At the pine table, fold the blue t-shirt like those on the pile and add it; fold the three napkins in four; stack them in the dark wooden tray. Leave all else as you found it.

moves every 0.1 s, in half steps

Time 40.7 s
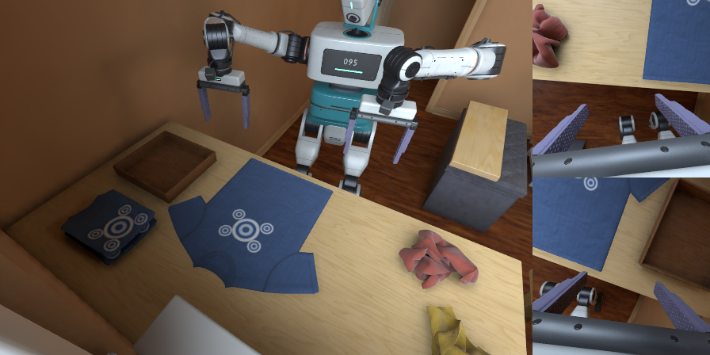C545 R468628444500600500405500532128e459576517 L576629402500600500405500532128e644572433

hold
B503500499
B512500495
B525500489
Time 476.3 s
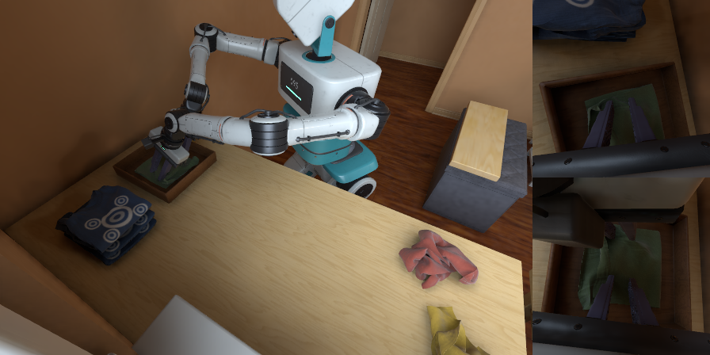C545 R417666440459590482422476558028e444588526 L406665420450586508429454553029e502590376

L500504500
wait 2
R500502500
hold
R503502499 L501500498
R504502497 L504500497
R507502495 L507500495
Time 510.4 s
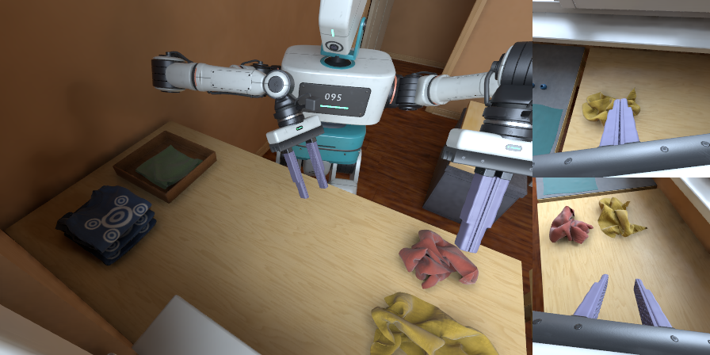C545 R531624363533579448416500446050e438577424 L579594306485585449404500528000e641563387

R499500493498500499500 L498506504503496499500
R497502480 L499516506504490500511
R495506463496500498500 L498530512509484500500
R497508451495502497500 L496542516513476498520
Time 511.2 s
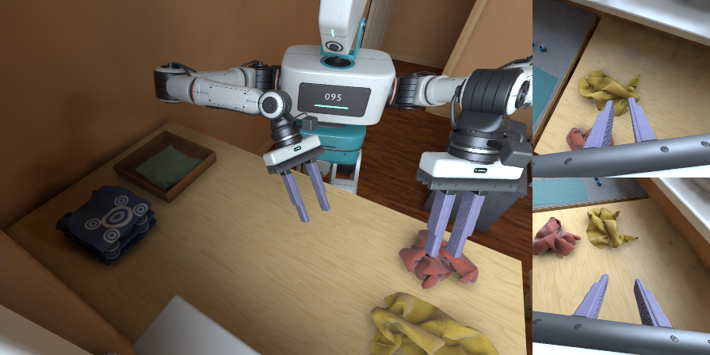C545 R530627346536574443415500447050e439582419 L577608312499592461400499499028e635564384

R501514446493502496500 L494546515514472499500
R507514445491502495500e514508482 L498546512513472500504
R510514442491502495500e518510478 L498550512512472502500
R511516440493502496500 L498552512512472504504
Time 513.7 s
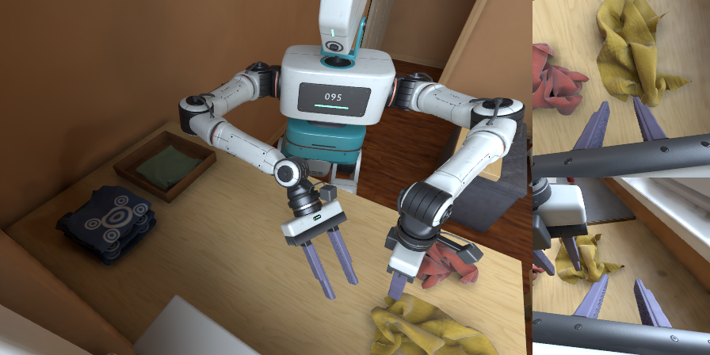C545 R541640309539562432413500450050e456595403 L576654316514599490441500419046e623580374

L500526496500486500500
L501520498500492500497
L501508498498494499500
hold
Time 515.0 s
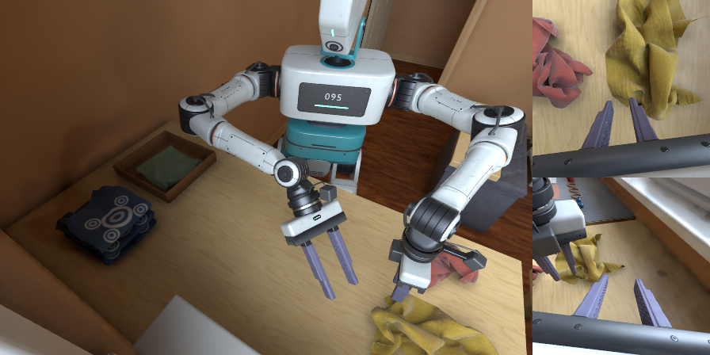C545 R541640309539562432413500450050e456595402 L579661317509600496461499408031e625584373

L509522505505474512500
L505526503504480509500
L505530503502488505500
L504528500501494503500
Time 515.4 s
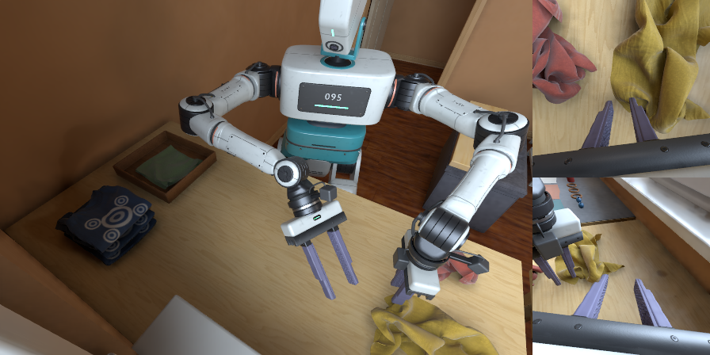C545 R541640309539562432413500450050e456595403 L580667318503600499473500404031e629588373

L503524499
L500520500
L500514500
hold
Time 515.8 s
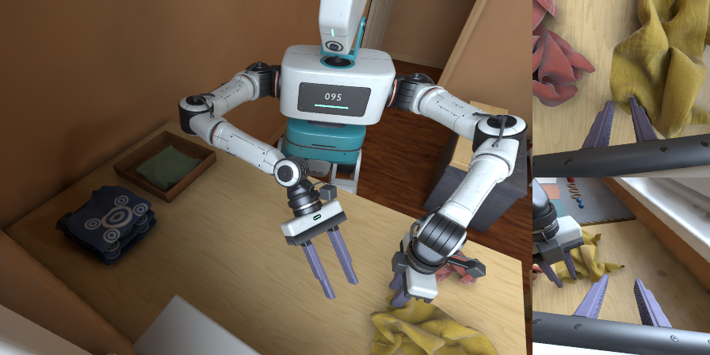C545 R541640309539562432413500450050e456595402 L580670318503600499474500404031e629590373

hold
hold
L500506500501500498491
hold
hold
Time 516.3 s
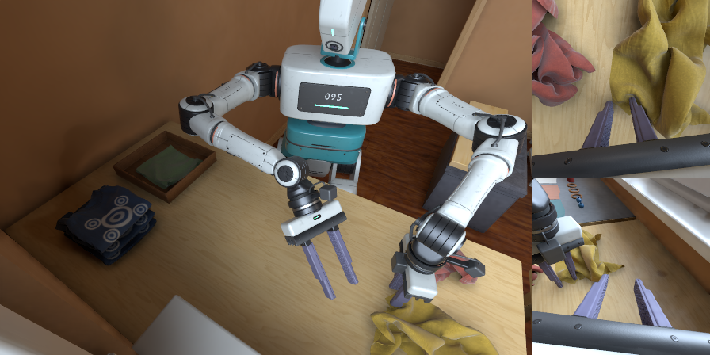C545 R541640309539562432413500450050e456595402 L580670318503600498474499403024e629590373

hold
hold
hold
L502506501503500499490
L502506501503500499490
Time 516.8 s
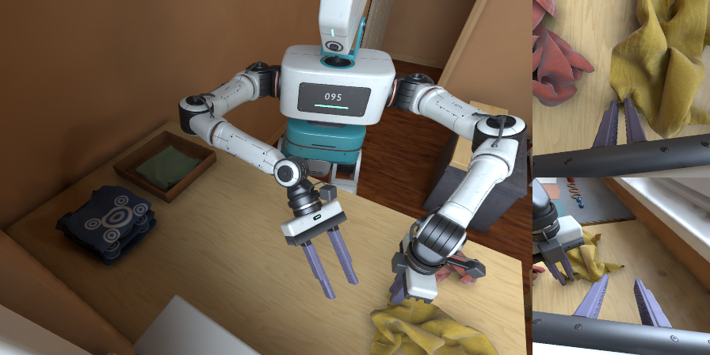C545 R541640309539562432413500450050e456595402 L580670317503600499474500403013e629590372

hold
hold
L501506503500502500494
L501506503500502500494
L504506502501500498495
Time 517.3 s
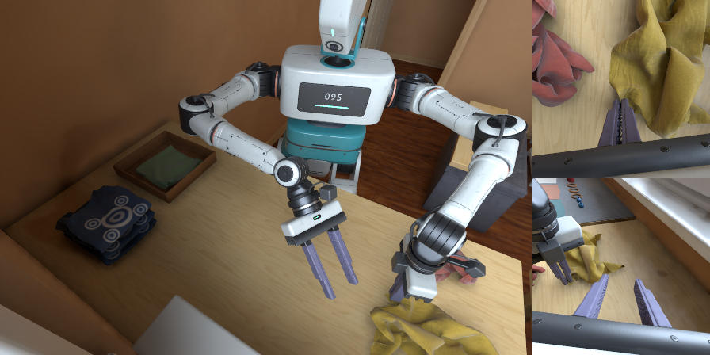C545 R541640309539562432413500450050e456595402 L580670318503600498473499404003e629590373

hold
hold
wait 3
L501498503
L500490504501502498500
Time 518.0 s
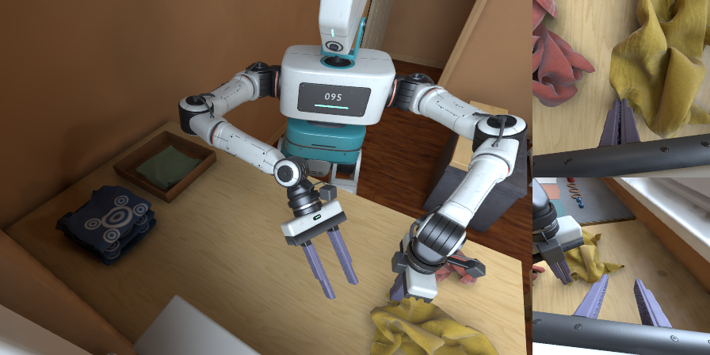C545 R541640309539562432413500450050e456595403 L580670318503600498474499404002e629590373

L497478505501504498500e495478504
L494466508499506497500e495474504
L492462511499506497500
L492464514499506497500
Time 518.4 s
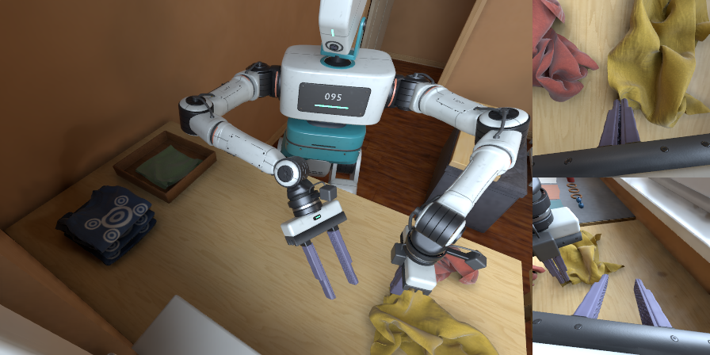C545 R541640309539562432413500450050e456595403 L579663320505600498470500405002e628585373

L492466516499508497500
L491468518499508497500
L491474518499508497500
L491478513499506497500
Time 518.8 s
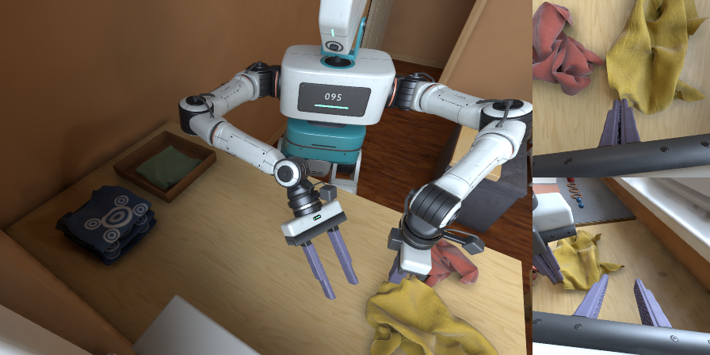C545 R541640309539562432413500450050e456595402 L577657323507600497465500406002e629581375

L494486511501504498500
L495492509501504498500
L497496505
hold
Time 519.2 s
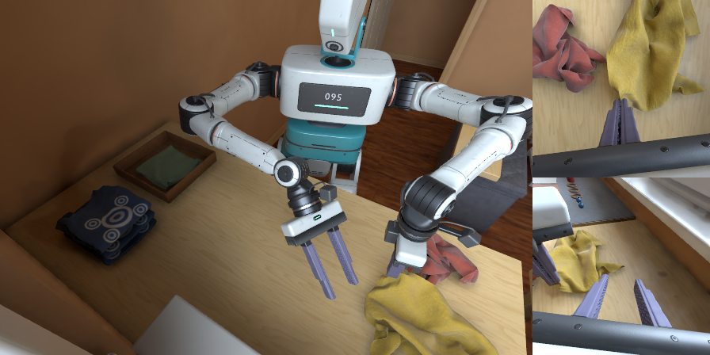C545 R541640309539562432413500450050e456595402 L576654325508600497462500408002e628580375

hold
hold
hold
hold
L496504507500502500500
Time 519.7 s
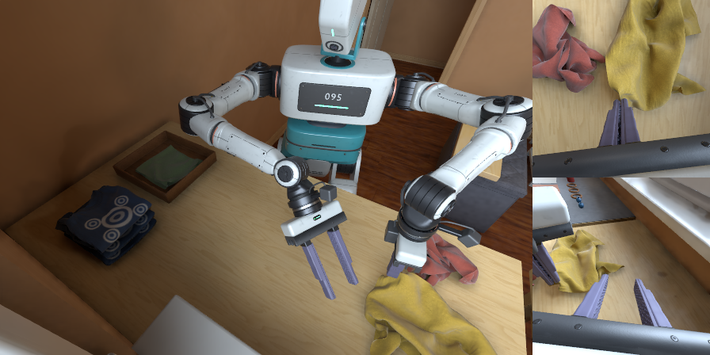C545 R541640309539562432413500450050e456595402 L576654325508600497462500408002e628580375

L492508516500504500500
L487512529500508500500
L481516540500512500500
L479520543500512500500
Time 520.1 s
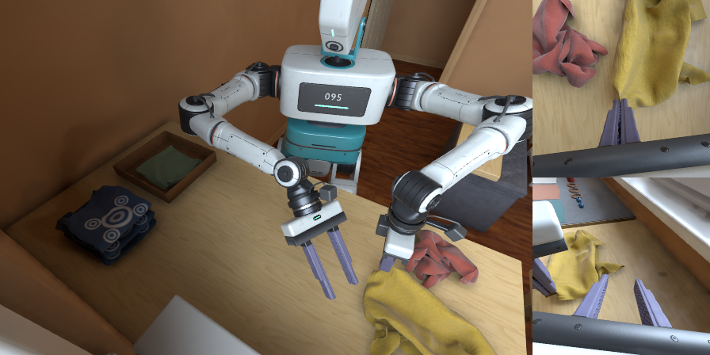C545 R541640309539562432413500450050e456595402 L573657331508600496456500410002e630580375

L479522543500512500500
L479524543502514501500
L478526541502514501500
L478526541500514500500
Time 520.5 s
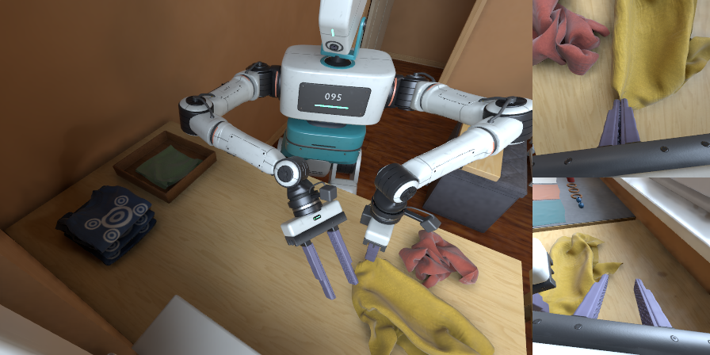C545 R541640309539562432413500450050e456595402 L568662340508600495448500415002e630581375

L479526539500514500500e492502498
L480524533500512500500e492502498
L484518526502510501500e492502498
L488514518502508501500
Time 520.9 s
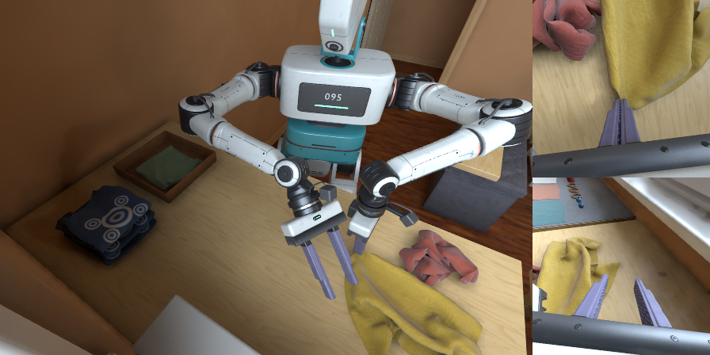C545 R541640309539562432413500450050e456595403 L564667348507600495440500420002e628581374

L492510514500506500500
hold
hold
hold
L500500500500500500510
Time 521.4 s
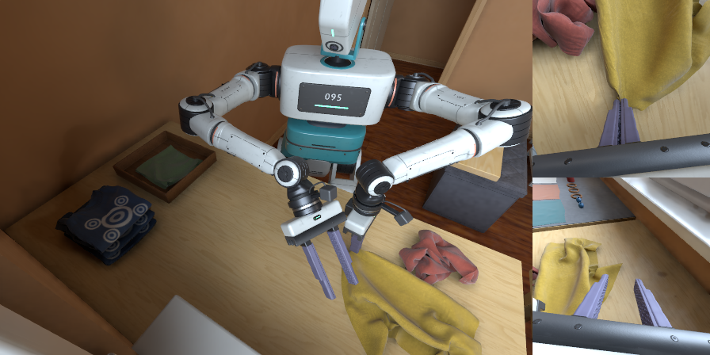C545 R541640309539562432413500450050e456595403 L563669350507600495438500422002e627581374

L500500500500500500506
L500498500500500500517
hold
L498492499500496500520
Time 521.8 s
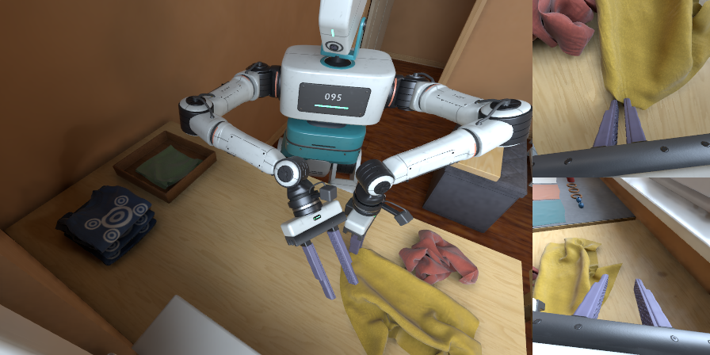C545 R541640309539562432413500450050e456595403 L563668350507600495438500422012e627581374

L496482498500490500500
L496474495500486500511
L492468494500480500500
L490470493498480499500
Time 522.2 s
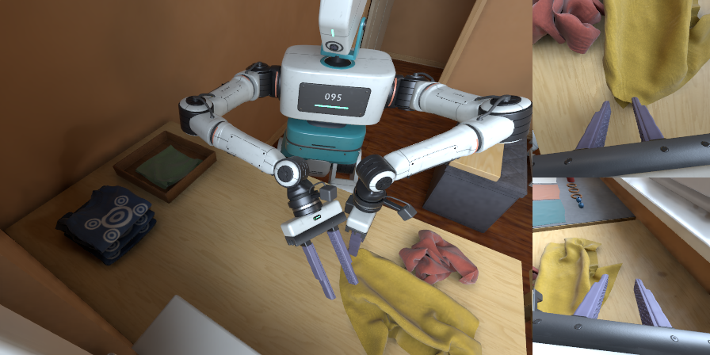C545 R541640309539562432413500450050e456595403 L562663349507600495447500415041e626579375

L492476494499482497500
L492482494499484497503
L494488494500488500500
L496492498500492500500
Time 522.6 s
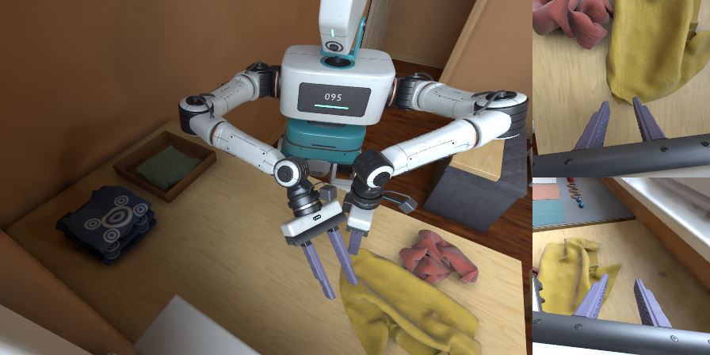C545 R541640309539562432413500450050e456595403 L560659347509599496458500409044e623577375

hold
hold
hold
L499506497501496503497
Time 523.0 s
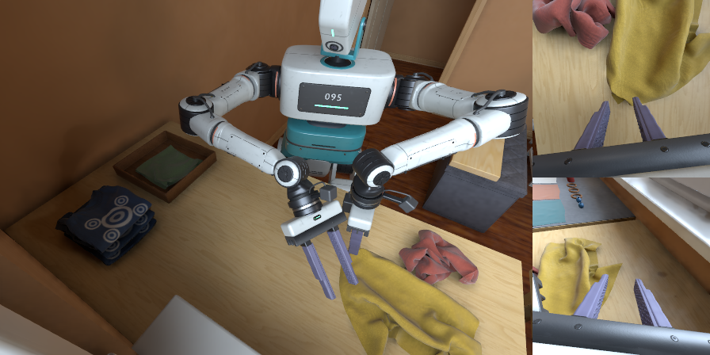C545 R541640309539562432413500450050e456595403 L560659347509599496459500409044e623577375

L498512495502492505500
L499522493502486508500
L499528493504480509500
L499532493502482508493
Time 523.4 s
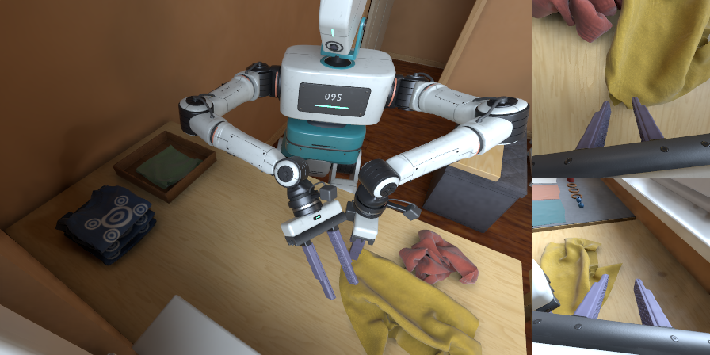C545 R541640309539562432413500450050e456595403 L560664346504600499471500404035e625580374

L501532494502490505500
L502528496501496503500
L502524496
L501516498
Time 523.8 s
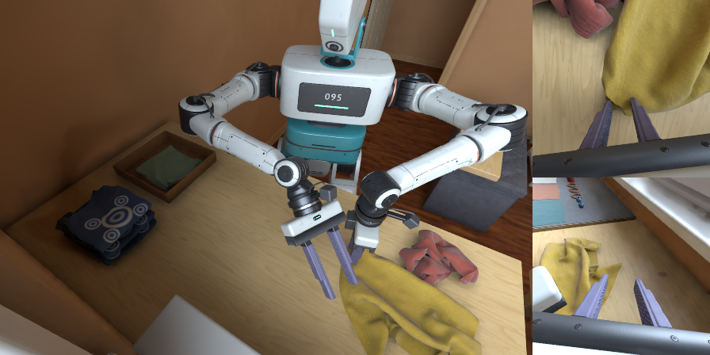C545 R541640309539562432413500450050e456595403 L560670345502600500474500404035e626584373

L501512498
hold
hold
hold
L502504501500500500508
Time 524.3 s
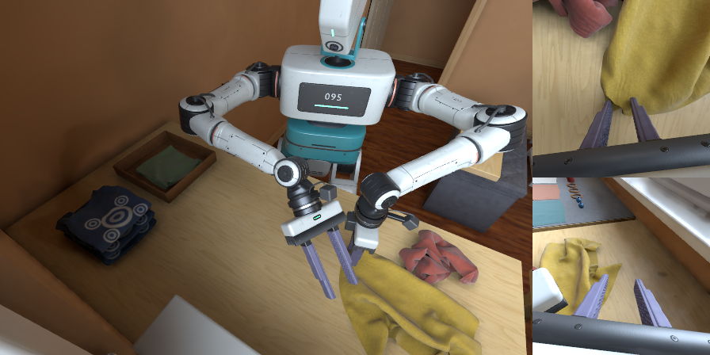C545 R541640309539562432413500450050e456595403 L560670345502600499473500404035e626584373

L501504503500500500517
L502504505
L502504508501500498516
L503504511
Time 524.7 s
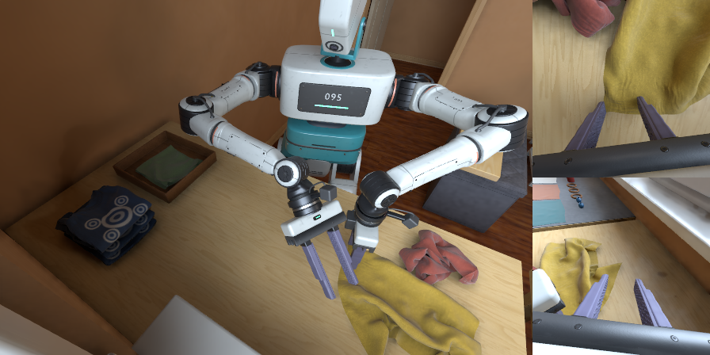C545 R541640309539562432413500450050e456595402 L560670346502600499474500404061e627584373

L505504512500500500505
L505504512
L503504511
L502504508
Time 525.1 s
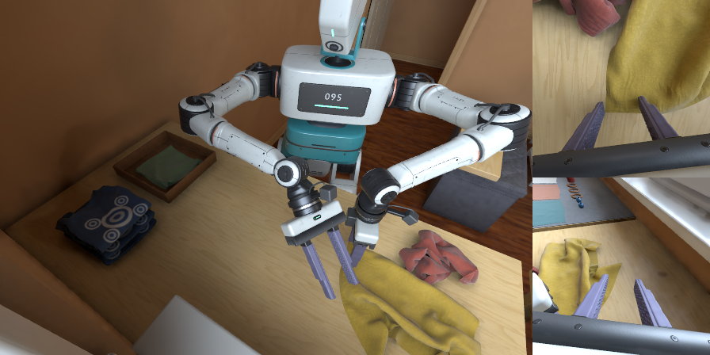C545 R541640309539562432413500450050e456595402 L561670348501600499474499403066e628584374

L503504506
hold
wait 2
L501498503
L501492503501500498495
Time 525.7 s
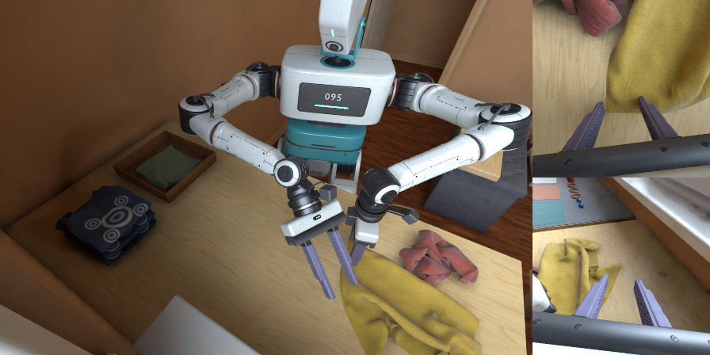C545 R541640309539562432413500450050e456595403 L561670348501600499474500404066e628583374

L499482502501502498500e495482504
L499476502499502497485e495480504
L502478505499504497500
L502484508499504497490
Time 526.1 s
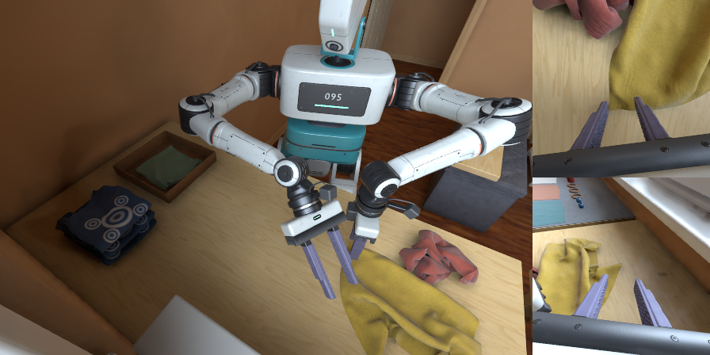C545 R541640309539562432413500450050e456595403 L561666349503600499472500404051e628580375

L502488508499504497500
L502492505499504497500
L501498503
hold
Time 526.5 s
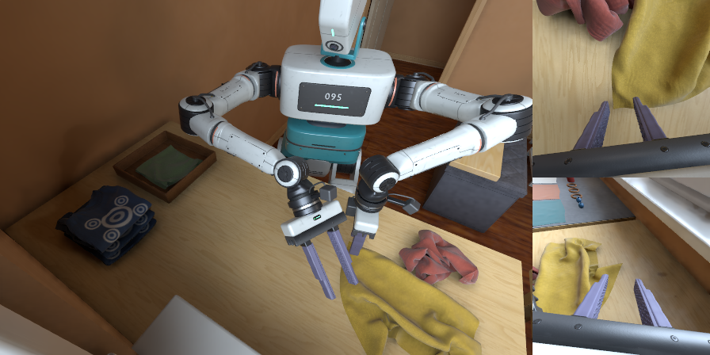C545 R541640309539562432413500450050e456595402 L562664350505600498470500405046e628579375

hold
hold
L499504497500502500497
L497508494500506500488
L496514491501514503500
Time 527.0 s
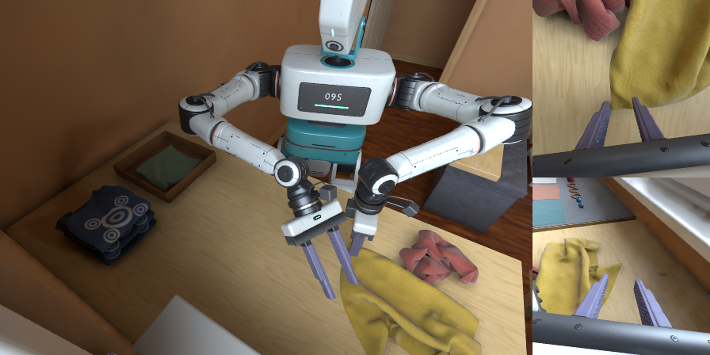C545 R541640309539562432413500450050e456595402 L561665350504600498466500406034e627580375

L495520488501518503500
L498522492499514502500
L497520496500508500500
L499514497500504500500
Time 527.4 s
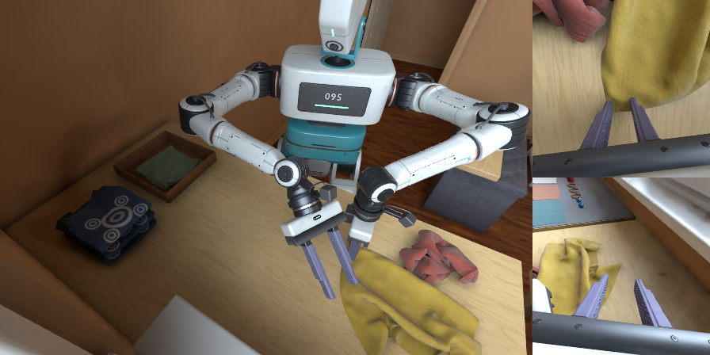C545 R541640309539562432413500450050e456595402 L560670348503600499458500409034e627583374

L500510500500502500497
hold
hold
L502504501500500500496
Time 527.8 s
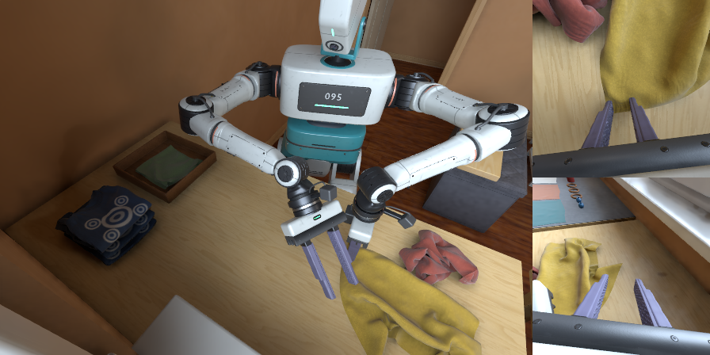C545 R541640309539562432413500450050e456595402 L560670348503600498457500410030e627583373

hold
L502504501500500500503
hold
hold
L500504500501500498494
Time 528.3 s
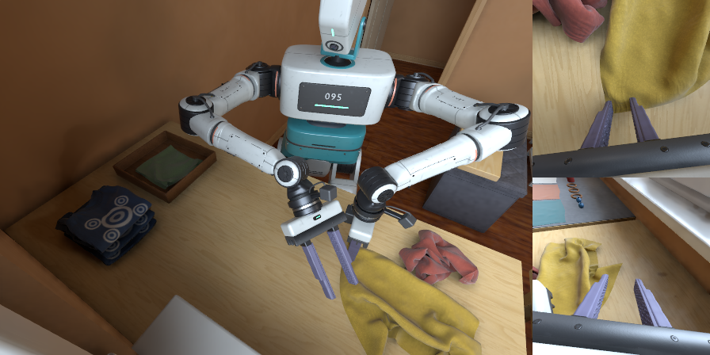C545 R541640309539562432413500450050e456595402 L560670348503600498457499410033e627583374

hold
hold
hold
L502504501
hold
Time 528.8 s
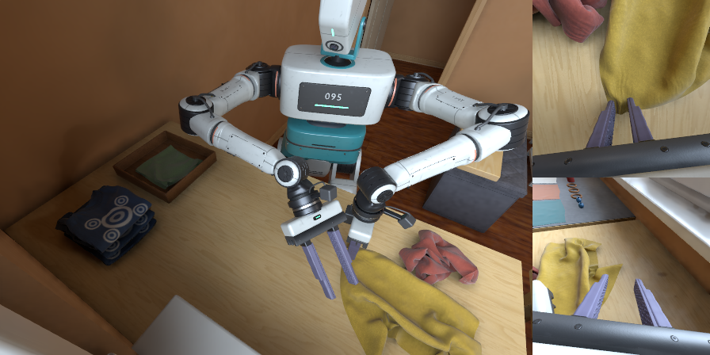C545 R541640309539562432413500450050e456595402 L560670348503600498457500410024e627583373

L502504501500500500490
hold
hold
hold
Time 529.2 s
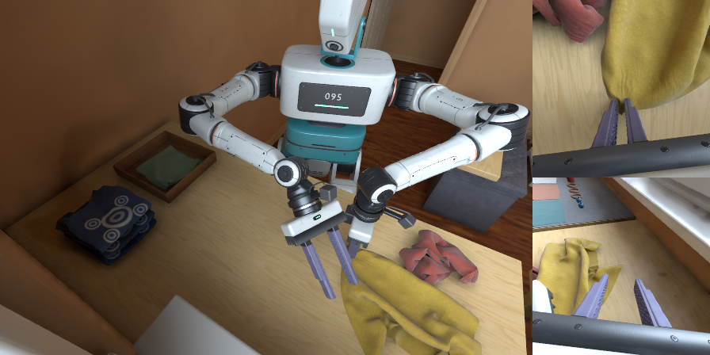C545 R541640309539562432413500450050e456595402 L560670348503600498457500410014e627583373

L502504501501500498493
L502504501501500498493
L502504501500500500495
hold
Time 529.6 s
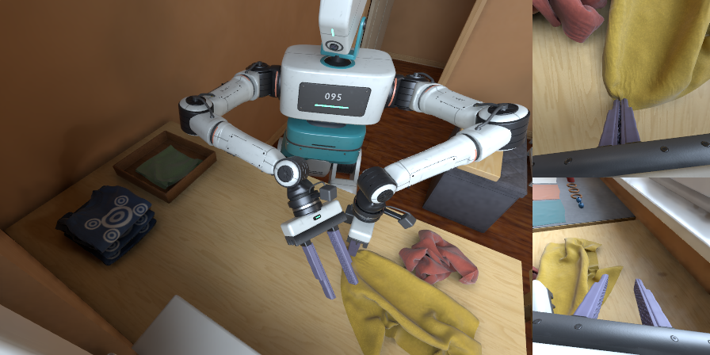C545 R541640309539562432413500450050e456595402 L560670348503600498457500410002e627583374

hold
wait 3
R500502500502502501500 L501498507
R500504500504502502497 L500490518501502498500
R503506499507502504500 L496478529499504497500
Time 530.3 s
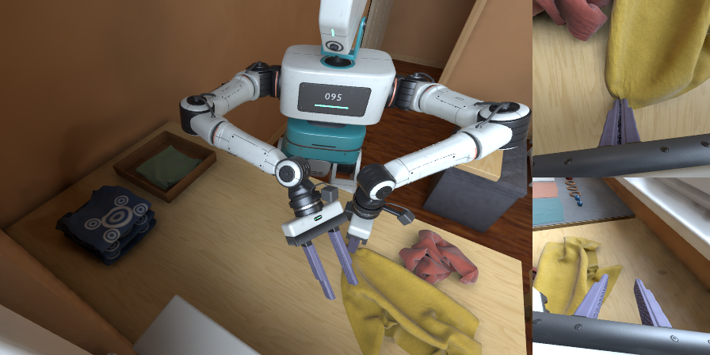C545 R541641309538564433413500451050e457594402 L560669351504600498456500410002e627583374

R503508499511504506500 L494470537499506497500
R505510498511506506500 L494470545499508497500
R507512499511506506500 L492474548501506498500
R507512499512508507500 L492476548500506500500e498476508
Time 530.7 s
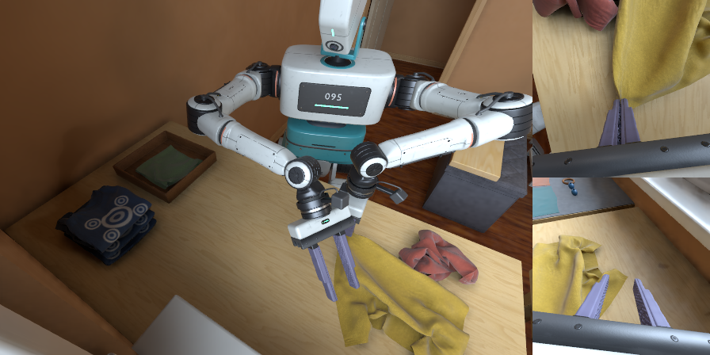C545 R542643309532571437411500455047e462592400 L559662361505600497451500413002e627578375

R509514500512508507500 L492478548500506500500e497474510
R513514500512508507500 L492480550501504498500
R515514501513508505497 L490482549501504498500
R514512503512506504500 L493486544500504500500
